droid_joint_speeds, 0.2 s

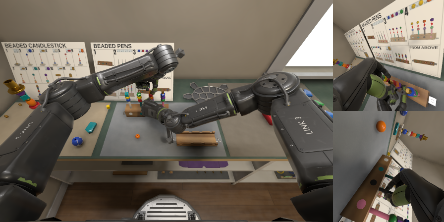R joints 87 13 -123 99 -14 -47 43, 548 71 72, 92 0 -40, 1 100 1, 0, tips 11 39 124, 16 57 125, 7 46 63, -10 43 56, -22 42 51. L joints 79 12 -75 85 41 -116 106, 554 73 160, 2 0 -100, -66 -75 -1, 10, tips 15 -30 124, 15 -65 126, 7 -44 74, -10 -40 66, -21 -39 59. Torso joints 398. Base. Head 0 50. Camera 100 -1 560, 64 0 -77, 0 -100 0

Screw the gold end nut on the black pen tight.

[0.00, 0.00, 0.00, 0.00, 0.00, 0.00, 0.00, 1.00, 0.000, 0.000, 0.000, 0.000, 0.000, 0.000, 0.000, 0.000, 0.000, 0.000, 0.000, 0.000, 0.000, 0.000, 0.000, 0.00, 0.00, 0.00, 0.00, -0.01, 0.00, 0.00, 0.90, 0.000, 0.000, 0.000, 0.000, 0.000, 0.000, 0.000, 0.000, 0.000, 0.000, 0.000, 0.000, 0.000, 0.000, 0.000, 0.001, 0.000, 0.000, 0.00, 0.00, 0.00]
